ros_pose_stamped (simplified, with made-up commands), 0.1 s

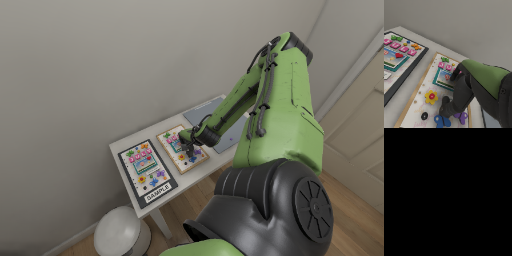R 383 -362 8, 6 13 -99, 90 -43 -1, 28, tips 16 17 107, 16 77 107, 6 43 74, -10 40 66. Base. Head -51 48. Camera 100 -62 607, 42 -52 -75, -78 -63 0
pose: {position: {x: 0.3827, y: -0.3620, z: 0.0085}, orientation: {x: -0.843, y: -0.532, z: -0.060, w: 0.041}}
gripper: {position: 0.0280}
thumb: {thumb_x: 0.0162, thumb_y: 0.0173, thumb_z: 0.1070}
index: {index_x: 0.0162, index_y: 0.0774, index_z: 0.1071}
middle: {middle_x: 0.0065, middle_y: 0.0433, middle_z: 0.0741}
ring: {ring_x: -0.0100, ring_y: 0.0403, ring_z: 0.0655}
base: {forward: 0.0000, left: 0.0000, turn_left: 0.000}
head: {pan: -0.893, tilt: 0.841}

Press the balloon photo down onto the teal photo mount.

pose: {position: {x: 0.3827, y: -0.3620, z: 0.0086}, orientation: {x: -0.843, y: -0.533, z: -0.060, w: 0.042}}
gripper: {position: 0.0297}
thumb: {thumb_x: 0.0163, thumb_y: 0.0162, thumb_z: 0.1068}
index: {index_x: 0.0161, index_y: 0.0783, index_z: 0.1070}
middle: {middle_x: 0.0065, middle_y: 0.0434, middle_z: 0.0746}
ring: {ring_x: -0.0099, ring_y: 0.0404, ring_z: 0.0659}
base: {forward: 0.0002, left: 0.0000, turn_left: 0.000}
head: {pan: -0.891, tilt: 0.841}
